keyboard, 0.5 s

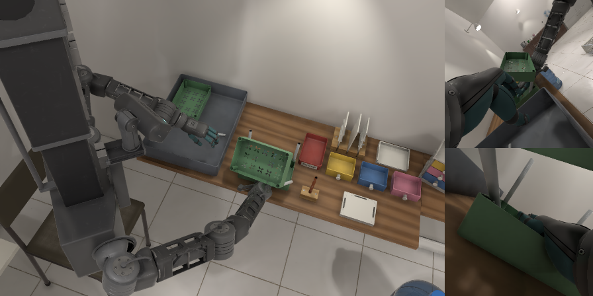R 274 1523 1066, 14 86 49, 25 -51 82, 31, tips 55 104 75, 27 144 96, 4 155 101, -18 146 96. L 24 1372 1086, 45 89 2, -84 42 36, 51, tips 15 -13 124, 21 -77 125, 4 -82 125, -12 -81 121. Base. Camera 1500, 5 79 61, 100 -6 0

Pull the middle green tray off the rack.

R> x17 index 0 -1 0 middle 0 -1 1 ring 0 -2 2 L> d14 r10 s33 i11 e3 l8 x24 thumb 0 -8 0 index 0 5 0 middle 0 10 0 ring 0 8 0
